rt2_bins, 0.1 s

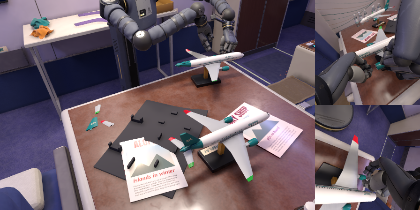R 570 -3 876, 59 -9 -80, -51 74 -45, 16, tips 15 30 124, 24 62 125, 6 60 125, -10 41 66, -22 39 60. L 626 54 829, -15 -30 -94, -80 59 -6, 0, tips 15 -41 123, 24 -50 125, 6 -49 125, -10 -42 60, -22 -40 55. Base. Camera 1113 -1085 1444, -52 59 -62, 78 62 -7

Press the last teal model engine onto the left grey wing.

0 126 125 129 139 131 118 233 128 129 128 128 127 128 128 127 128 128 128 128 128 128 128 128 128 128 128 128 128 254 128 128 128 128 128 128 128 128 128 128 128 128 128 128 128 128 128 128
